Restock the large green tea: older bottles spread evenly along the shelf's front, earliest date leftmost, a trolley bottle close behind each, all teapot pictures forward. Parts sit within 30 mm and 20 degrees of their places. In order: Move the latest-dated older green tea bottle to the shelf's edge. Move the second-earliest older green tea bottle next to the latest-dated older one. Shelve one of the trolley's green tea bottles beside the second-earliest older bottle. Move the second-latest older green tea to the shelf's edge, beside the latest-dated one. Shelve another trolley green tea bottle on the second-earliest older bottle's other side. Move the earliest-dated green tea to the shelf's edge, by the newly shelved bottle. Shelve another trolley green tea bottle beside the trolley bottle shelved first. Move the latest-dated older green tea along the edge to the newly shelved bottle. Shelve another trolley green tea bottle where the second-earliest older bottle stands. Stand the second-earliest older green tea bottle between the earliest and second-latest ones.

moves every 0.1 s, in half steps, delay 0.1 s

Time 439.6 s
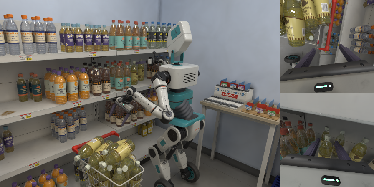C516 R497572780413519545546500589066e598619767 L459657594460591511419459542106e548634569

L544496408465506491500e534464478
L542496407466506489500e531472485
L541496409466508489500e534472489
L535496422469506491500
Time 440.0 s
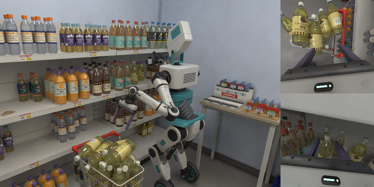C516 R497572780413519545546500589066e598619767 L468656573466593488419478555106e555627565

L527496440476504494500
L516498464486502496500
L507498484494502499500
hold
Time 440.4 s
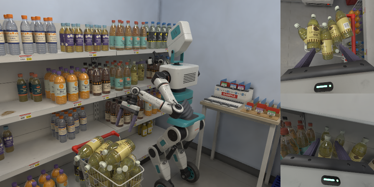C516 R497572780413519545546500589066e598619767 L474656562470592475421490560106e562621563

hold
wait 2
R489500506
R476500513
R462500520
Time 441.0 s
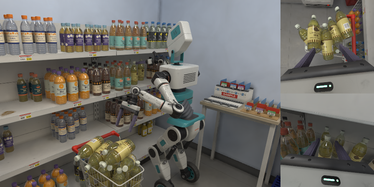C516 R496572780413519545546500589066e597619767 L474655562469592475421490560106e562621563

R451500526502502501500
R446500526
R451502526500500500460
R465500519500500500460
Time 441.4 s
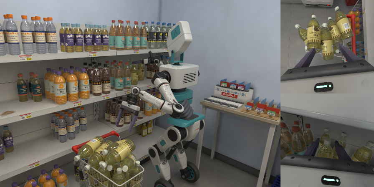C516 R486572786413519546547500588066e592617766 L474655562469592475421490560106e562621563

R480500511500500500460
R491498505
R497498501500500500460
R500500500500500500490
